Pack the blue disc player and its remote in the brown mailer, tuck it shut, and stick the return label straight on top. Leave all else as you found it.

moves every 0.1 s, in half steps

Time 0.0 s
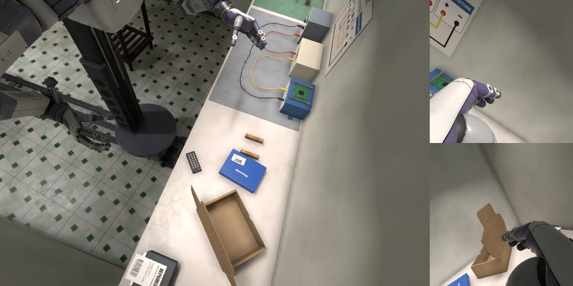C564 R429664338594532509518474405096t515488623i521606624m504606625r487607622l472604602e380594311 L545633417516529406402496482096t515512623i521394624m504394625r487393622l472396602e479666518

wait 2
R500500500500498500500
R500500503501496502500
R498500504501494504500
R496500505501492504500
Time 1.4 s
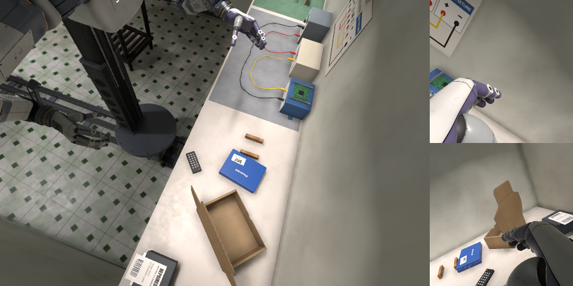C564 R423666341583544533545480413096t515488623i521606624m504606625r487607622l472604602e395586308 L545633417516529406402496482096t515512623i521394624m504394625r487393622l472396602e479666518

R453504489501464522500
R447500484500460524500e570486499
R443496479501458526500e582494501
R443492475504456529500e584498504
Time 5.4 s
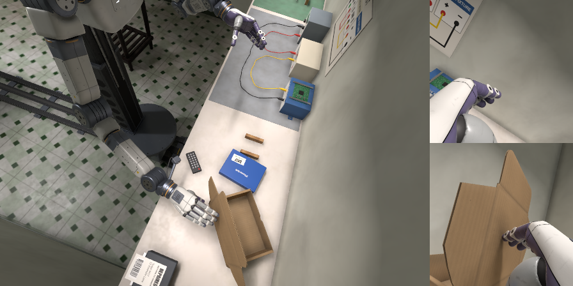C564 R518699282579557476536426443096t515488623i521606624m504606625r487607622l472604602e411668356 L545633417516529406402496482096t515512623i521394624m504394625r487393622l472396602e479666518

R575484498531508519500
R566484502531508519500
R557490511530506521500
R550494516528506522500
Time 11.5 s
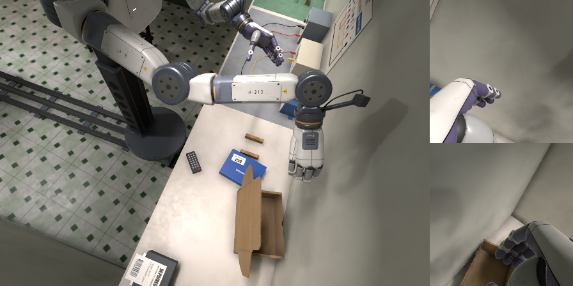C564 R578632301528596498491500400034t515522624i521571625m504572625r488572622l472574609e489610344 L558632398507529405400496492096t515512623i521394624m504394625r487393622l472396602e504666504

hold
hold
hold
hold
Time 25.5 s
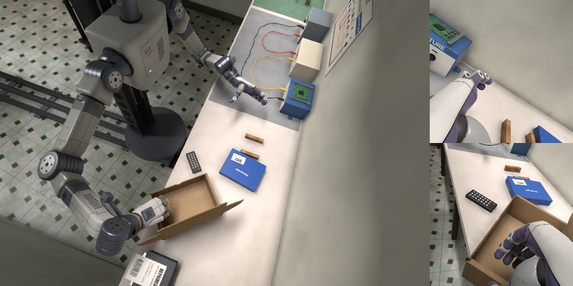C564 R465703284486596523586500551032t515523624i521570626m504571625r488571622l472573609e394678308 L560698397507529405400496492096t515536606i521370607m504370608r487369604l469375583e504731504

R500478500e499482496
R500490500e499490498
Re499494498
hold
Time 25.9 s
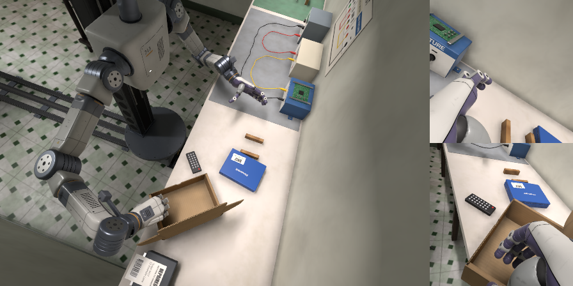C564 R465700284486596523586500551033t515523624i521571626m504572625r487572622l472574609e394675307 L560698397507529405400496492096t515536606i521370607m504370608r487369604l469375583e504731504

hold
hold
R500494500e501496502 L500492500e500492500
R500480500e501482502 L500480500e498480501
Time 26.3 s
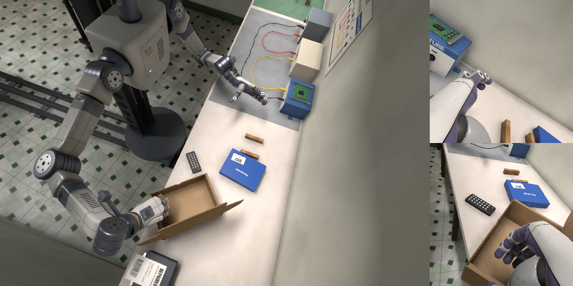C564 R465699284486596524586500551033t515523624i521571626m504572625r487572622l472574609e394675307 L560697397507529405400495492096t515536606i521370607m504370608r487369604l469375583e504731504

R500464500e500466500 L500464500e498464501
R500452500e500454500 L500454500e502456499
R500442500e502450499 L500442500e507452495
R500446500e502452499 L500446500e505452497
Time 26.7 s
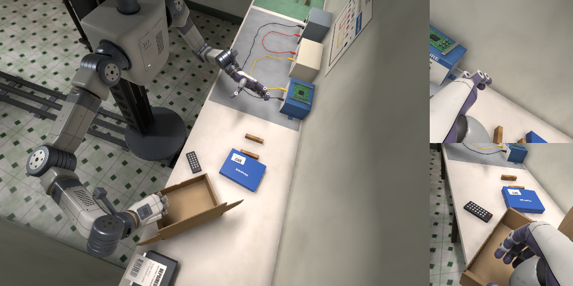C564 R465689284486596523586500551033t515523624i521571626m504572625r487572622l472574609e394667307 L560687397507529405400496492096t515536606i521370607m504370608r487369604l469375583e505723503

R500452500e500454500 L500450500e502454499
R500456500e500456500 L500456500e498456501
R500456500e500456500 L500456500e500456500
R500456500e500456500 L500456500e500456500
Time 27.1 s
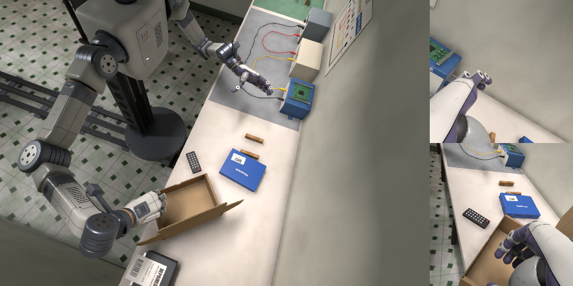C564 R465680284486596523586500551033t515523624i521571626m504572625r487572622l472574609e394658307 L560678397507529405400495492096t515536606i521370607m504370608r487369604l469375583e505714503

R500458500e500456500 L500458500e500456500
R500456500e500456500 L500456500e500456500
R500456500e500456500 L500456500e500456500
R500456500e500456500 L500456500e498456501
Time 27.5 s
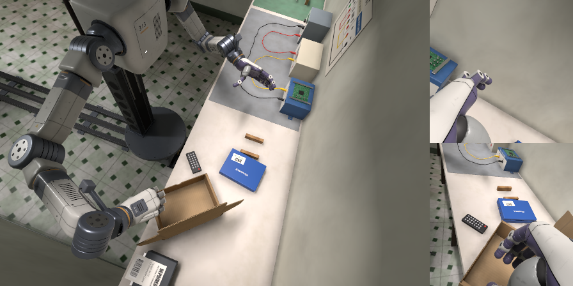C564 R465672284486596523586500551033t515523624i521571626m504572625r487572622l472574609e394649307 L560670397507529405400495492096t515536606i521370607m504370608r487369604l469375583e505705503

R500458500e500456500 L500458500e497456502
R500466500e498458501 L500466500e493456505
R500478500e498470501 L500478500e493468505
hold
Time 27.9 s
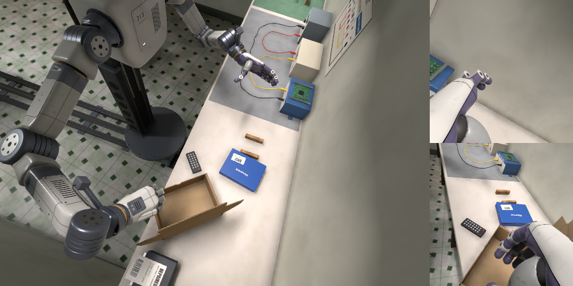C564 R465666284486596523586500551033t515523624i521571626m504572625r487572622l472574609e394641307 L560664397507529405400496492096t515536606i521370607m504370608r487369604l469375583e504697504

L500500500
hold
hold
hold
hold
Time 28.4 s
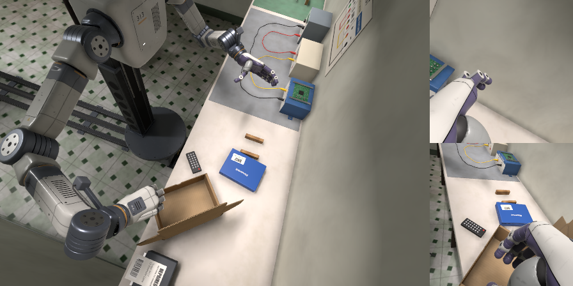C564 R465666284486596523586500551033t515523624i521571626m504572625r487572622l472574609e394641307 L560664397507529405400496492096t515536606i521370607m504370608r487369604l469375583e504697504

B500500492
B500500478
B500500461
B500500447
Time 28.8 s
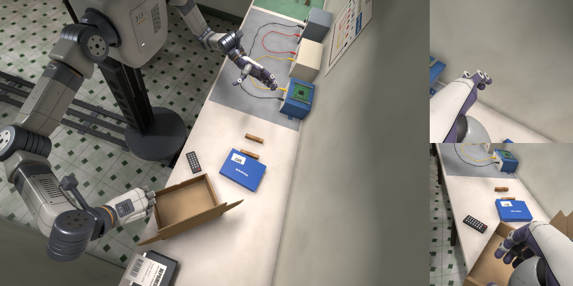C564 R456666282487596524589500546033t515523624i521571626m504572625r487572622l472574609e386641309 L557664390501529404400495497096t515536606i521370607m504370608r487369604l469375583e507697499

B500500436
B500500431
B500500429
B500500432
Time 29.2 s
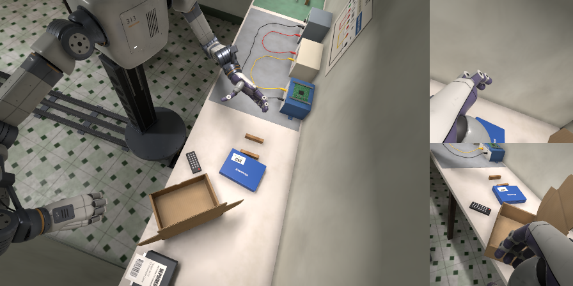C564 R428666279492596526595500530033t515523624i521571626m504572625r487572622l472574609e360641320 L545664368485529406401496514096t515536606i521370607m504370608r487369604l469375583e516697482

B500500441
B500500453
B500500469
B500500486
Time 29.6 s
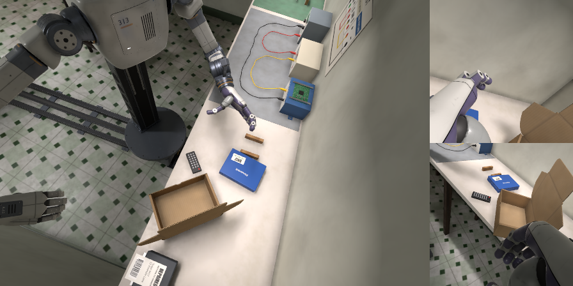C564 R400666281497596527599500513033t515523624i521571626m504572625r487572622l472574609e343641330 L530664349469529409405496531096t515536606i521370607m504370608r487369604l469375583e521697469

hold
hold
hold
hold
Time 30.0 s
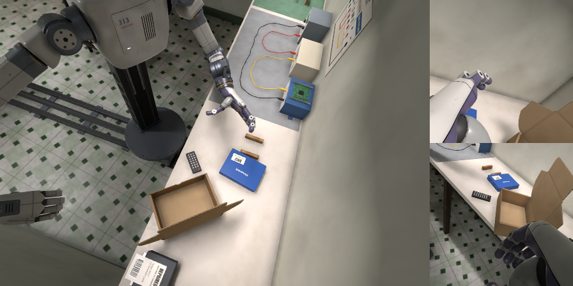C564 R399666281496596527599500513033t515523624i521571626m504572625r487572622l472574609e342641331 L530664349469529410405495531096t515536606i521370607m504370608r487369604l469375583e521697468

hold
L502504499502504496500
L505510497503510490500
L508518494506518484500
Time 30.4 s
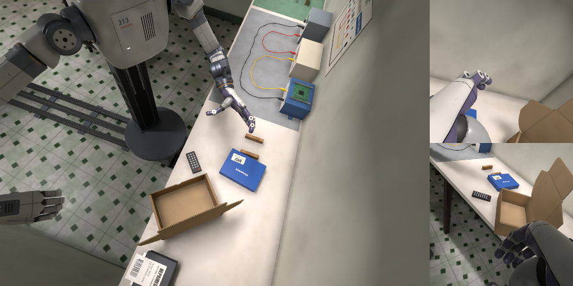C564 R399666281496596527599500513033t515523624i521571626m504572625r487572622l472574609e342641331 L530665348467531411406498534096t515536606i521370607m504370608r487369604l469375583e523696469

L507524493508524480500
L509528491510528476500
L509528491509528474500
L510528490509530474500
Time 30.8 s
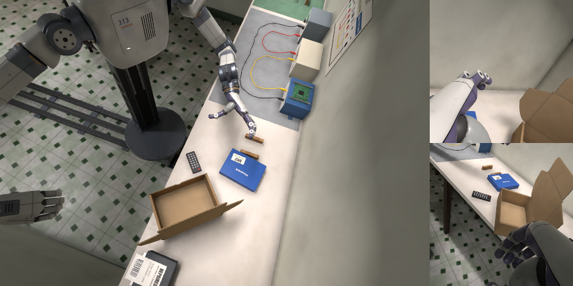C564 R399666281496596527599500513033t515523624i521571626m504572625r487572622l472574609e342641331 L532670347458542420414509550096t515536606i521370607m504370608r487369604l469375583e534688474

L510528490509530474500
L510528490509528474500
L509528491509528474500
L509528491510528473500
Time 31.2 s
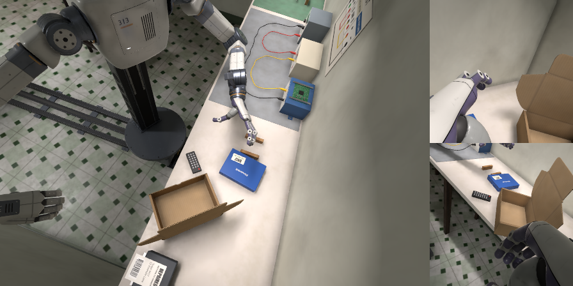C564 R399666281496596527599500513033t515523624i521571626m504572625r487572622l472574609e342641331 L533676346452553430426519565096t515536606i521370607m504370608r487369604l469375583e544677475

L510528490510530473500
L509528491509528474500
L507528490509528474500
L507528490509528474500
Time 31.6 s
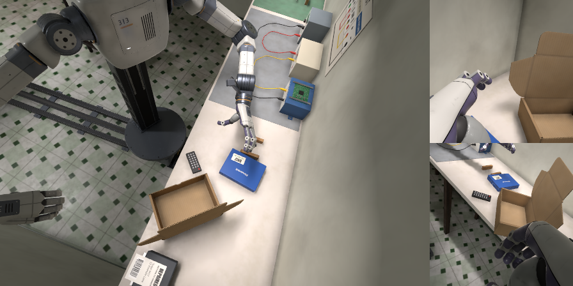C564 R399666281496596527599500513033t515523624i521571626m504572625r487572622l472574609e342641331 L534682344450566443444526579096t515536606i521370607m504370608r487369604l469375583e552666472

L507528490510530473500e528448470
L507530490510530473500
L507530490510528473500
L505530489509528474500
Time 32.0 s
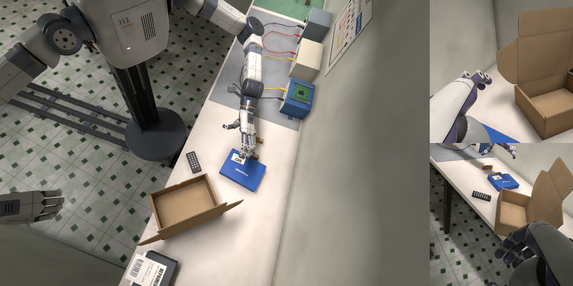C564 R399666281496596527599500513033t515523624i521571626m504572625r487572622l472574609e342641331 L536688343453578458466528590096t515536606i521370607m504370608r487369604l469375583e556658466

L505528489509530474500
L505528489509530474500
L505528489510530473500
L505530489510528473500
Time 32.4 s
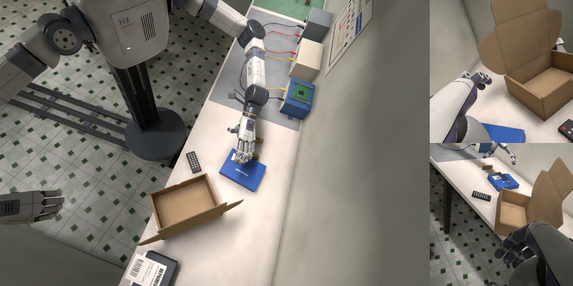C564 R399666281496596527599500513033t515523624i521571626m504572625r487572622l472574609e342641331 L538695341462589474493525596096t515536606i521370607m504370608r487369604l469375583e556657459

L503530490510528473500
L506530491509528474500
L506530491509530474500
L503530490509530474500
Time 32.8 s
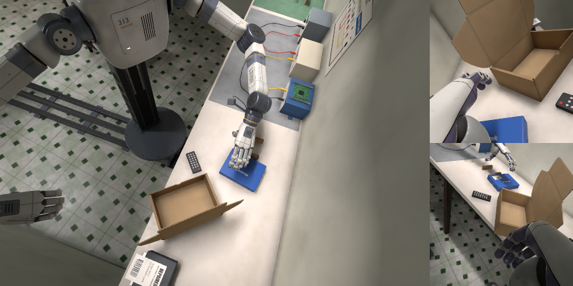C564 R399666281496596527599500513033t515523624i521571626m504572625r487572622l472574609e342641331 L539700340473595485513519597096t515536606i521370607m504370608r487369604l469375583e555656451

L503530490510528473500
L503530490510528473500
L503530490509528474500
L501526492506524478500
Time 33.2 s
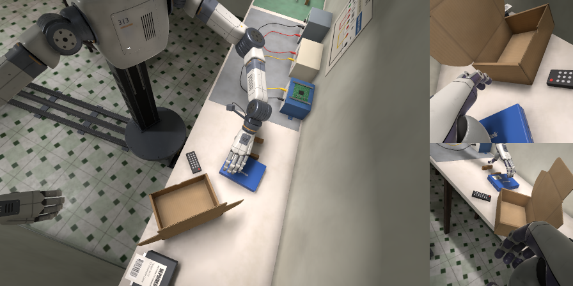C564 R399666281496596527599500513033t515523624i521571626m504572625r487572622l472574609e342641331 L540707338490599496537507593096t515536606i521370607m504370608r487369604l469375583e553655443

L503522493506520481500
L502512496503514488500
L500508497503508493500
hold
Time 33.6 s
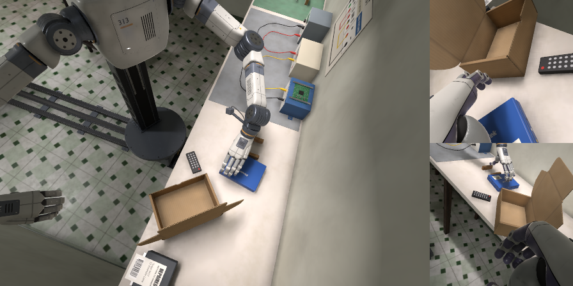C564 R399666281496596527599500513033t515523624i521571626m504572625r487572622l472574609e342641331 L541710337499600500547501588096t515536606i521370607m504370608r487369604l469375583e552655439

hold
hold
L503510500503500505500
L504520499507500510500
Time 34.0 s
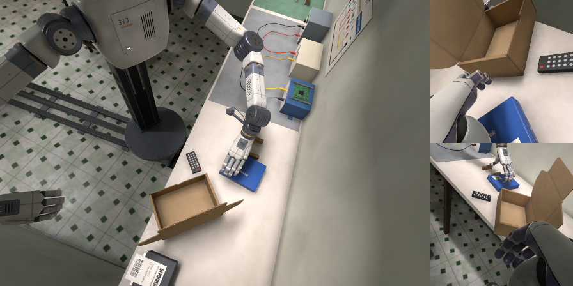C564 R399666281496596527599500513033t515523624i521571626m504572625r487572622l472574609e342641331 L541712337498600501547500588096t515536606i521370607m504370608r487369604l469375583e551655438

L506534498511500519500
L505542497512500523500e474514464
L503550498510500517500e475516469
L500550500e479518478
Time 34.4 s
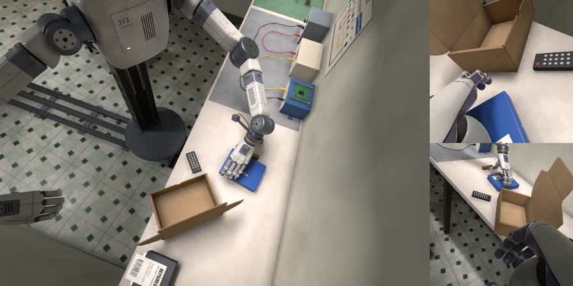C564 R399666281496596527599500513033t515523624i521571626m504572625r487572622l472574609e342641331 L541720337485599508547500588096t515536606i521370607m504370608r487369604l469375583e547657432

L500546503501500502500e485520489
L500536500
L501522502
hold
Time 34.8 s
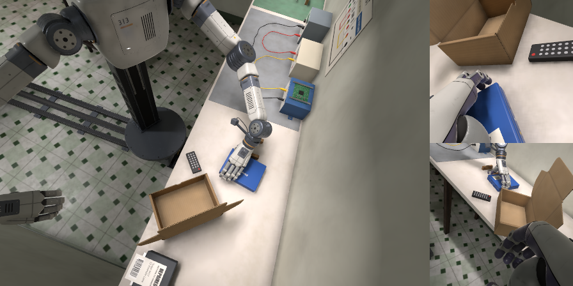C564 R399666281496596527599500513033t515523624i521571626m504572625r487572622l472574609e342641331 L541726337485598508547500588096t515536606i521370607m504370608r487369604l469375583e544661430

hold
hold
Lt500496504i500505504m500505504r500505505l502504505
Lt500495505i500505505
Lm500505504r500505504
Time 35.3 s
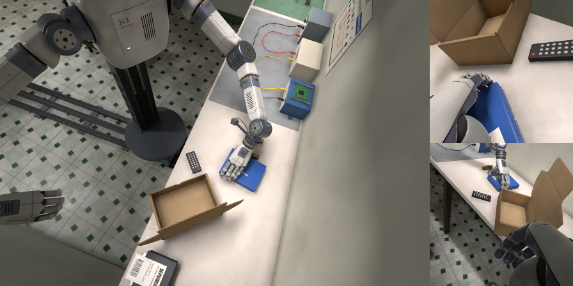C564 R399666281496596527599500513033t515523624i521571626m504572625r487572622l472574609e342641331 L541726338485599508547500588096t515534609i521374610m504374612r487374609l470378588e544661431

Lt500496503i500499500m500504504r500506504l501504504
Lt500496503i500500499m500504504r500505504l501504505
Lt500496503m500502502r500499500l501504504
Lt500498501i500502501m500501500r500501500l501503503
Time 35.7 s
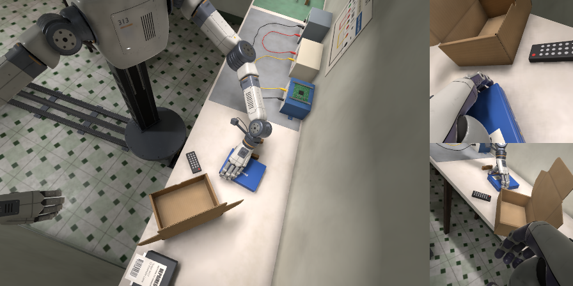C564 R399666281496596527599500513033t515523624i521571626m504572625r487572622l472574609e342641331 L541726337485599508547500588096t516531612i521374610m504376615r487375610l472383592e544661430

Lt499497501i500504503m500502500r500503501
Lt499493504i500506504m500504501l500501501
Lt499490506i500507504m500505502
hold
Lt500491505m500505502
Li500507504m500506502l499502502
Lt499492504r501503502
L501504502m500507503
hold
L500504497503498500500r500504502
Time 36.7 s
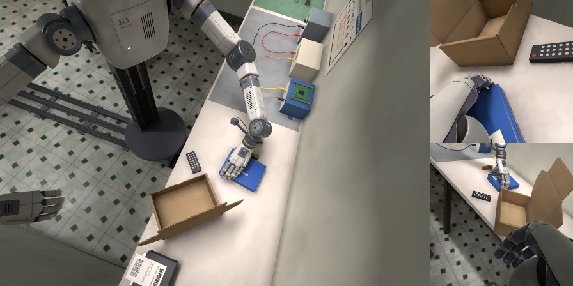C564 R399666281496596527599500513033t515523624i521571626m504572625r487572622l472574609e342641331 L541726337485599507547501588096t516528614i521378613m504379616r487377611l471384593e544661431

L497504490503492500500
L494504475503482500500
L489506461500470500500
L488506452502464499500
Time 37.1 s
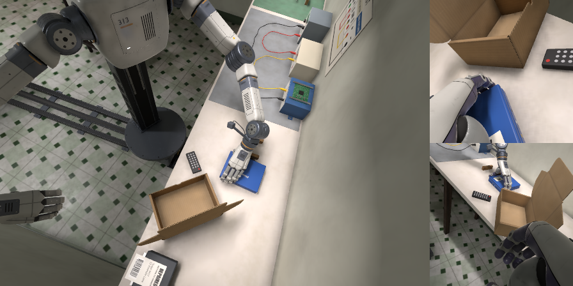C564 R399666281496596527599500513033t515523624i521571626m504572625r487572622l472574609e342641331 L540726332484599505534501594096t515528614i521379614m504379616r488379612l472384594e543661429

L487504450503462500500
L487504450503460500500
L489506451500460500500
L493506453502460499500
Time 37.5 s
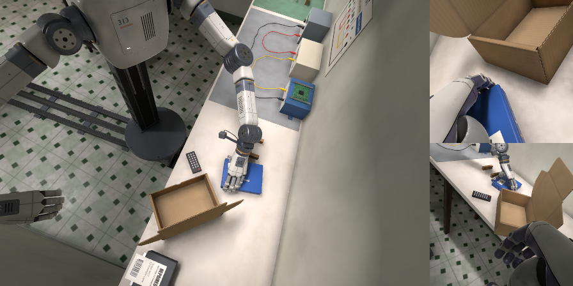C564 R399666281496596527599500513033t515523624i521571626m504572625r487572622l472574609e342641331 L538726322483598501510501600096t515528614i521379614m504379616r488378612l472384594e541660425

L497506455502460499500e486484470
L499506457502460499500t501493503i499504502m500504501r500503502
L501506460501460502500
L503504463501460502500
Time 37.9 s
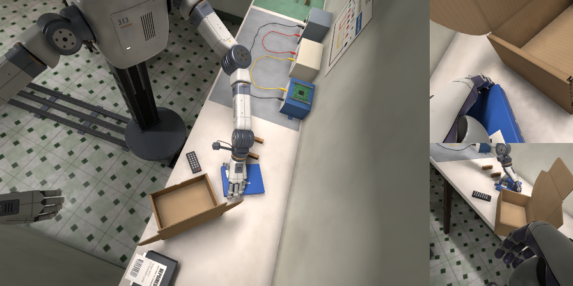C564 R399666281496596527599500513033t515523624i521571626m504572625r487572622l472574609e342641331 L537726314483598497484501599096t516526615i521378613m504379616r488378612l472384593e539658420

L507504465501458502500t500495503i499505503m500506502r500506503
L509504469502458499500
L509506471503460500500
L510506476503462500500
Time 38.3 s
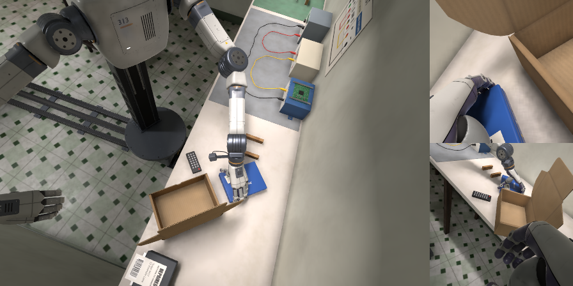C564 R399666281496596527599500513033t515523624i521571626m504572625r487572622l472574609e342641331 L539726308484598492459501591096t516528614i521379614m504380616r488379613l472384594e535656415

L512506479501466502500
L511506485501474502500
L509506491503482500500
L504506495503488500500
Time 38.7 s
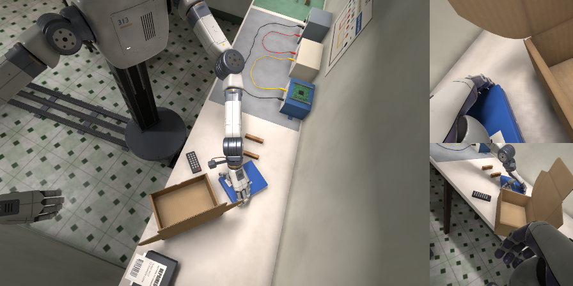C564 R399666281496596527599500513033t515523624i521571626m504572625r487572622l472574609e342641331 L540726305486598490447501585096t516528614i521379614m504380616r488379613l472384594e531656411

hold
Lt500497502i500502501m500502501r500502501
Lt501500500i500500501m500500501r500500501l500499500
Lt500503498i500498498m500498498r500498498l500498498
Lt500504496i500496496m500496496r500496497l499497497
Lt500507494i500494494m500492493r500494494l497491490
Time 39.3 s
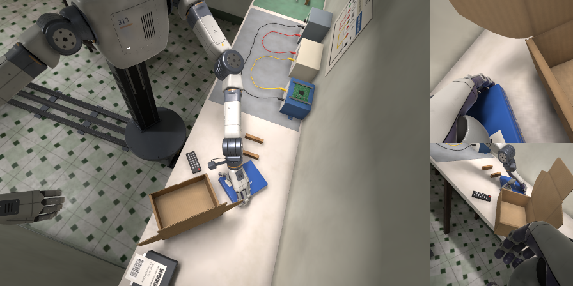C564 R399666281496596527599500513033t515523624i521571626m504572625r487572622l472574609e342641331 L541726305486599490445500584096t516530613i522377613m504378615r488377611l472384593e530656410

Lt500505495i500494495m500493494r500493494l497491490
Lt499503495i499498498r500496496l498494493
Lt499502496
L500500500
Lt500500499l500500501
